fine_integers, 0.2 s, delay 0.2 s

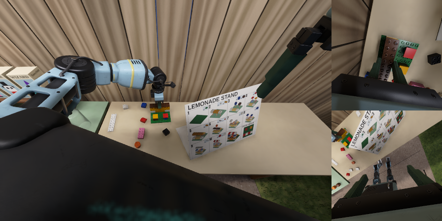R 337 -142 1252, 0 0 -100, 0 -100 0, 110. L 568 223 848, 0 0 -100, -91 -42 0, 31. Base. Head 20 52. Camera 145 26 1377, 58 21 -79, 34 -94 0
33719,-14183,125224,31409,-9,-26,11000,56781,22276,84800,-26514,16848,-37,3090,0,0,0,3508,9065

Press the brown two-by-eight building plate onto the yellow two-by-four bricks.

33719,-14202,125227,31415,-11,-26,11000,56765,22271,84375,-26592,16932,-48,0,11,8,-3,3504,9061
